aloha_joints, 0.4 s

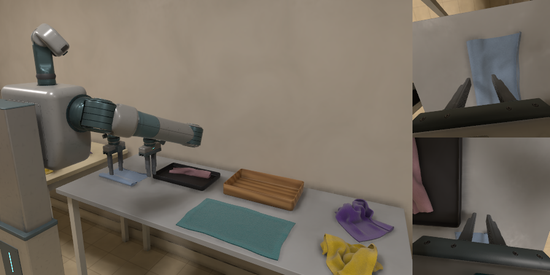R joints 69 23 -89 100 -110 86 -8, 558 -56 875, 0 0 -100, -100 8 0, 30. L joints 81 37 -110 111 -107 69 -13, 524 176 855, 0 0 -100, 100 -2 0, 62. Torso joints 796. Base. Camera -642 -1046 1532, 85 45 -28, 47 -88 1
[1.421, 0.644, -1.927, 1.932, -1.859, 1.208, -0.226, 0.48, 1.209, 0.403, -1.551, 1.749, -1.926, 1.508, -0.136, 0.23, 0.796, 0.000, 0.000, 0.000]

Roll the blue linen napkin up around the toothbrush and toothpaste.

[1.418, 0.644, -1.926, 1.945, -1.867, 1.208, -0.208, 0.48, 1.208, 0.411, -1.552, 1.762, -1.927, 1.510, -0.131, 0.23, 0.796, 0.000, 0.000, 0.000]
